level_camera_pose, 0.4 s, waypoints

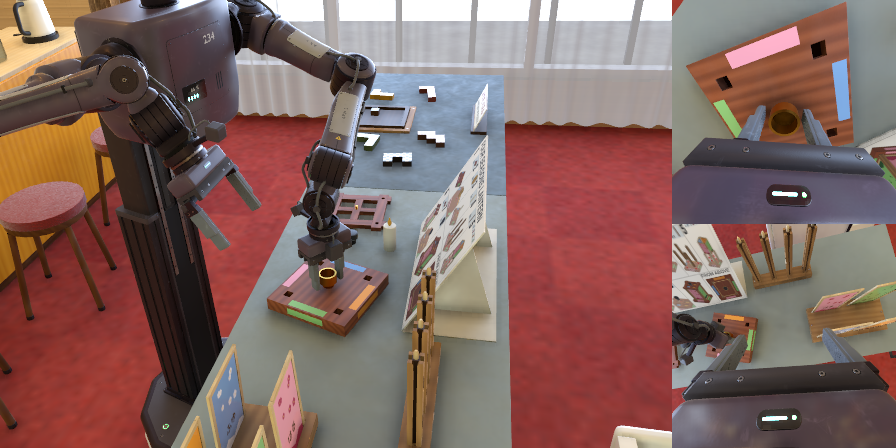R -195 540 870, 51 84 -15, -32 2 -95, 110. L -68 841 1096, 0 100 1, 81 0 59, 53. Base. Camera 1694, -3 54 84, 100 6 0
R451635467551584485468502405110 L483710524500600501581500559053 B500500500

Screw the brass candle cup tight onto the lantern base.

L483710524500600501581500558036
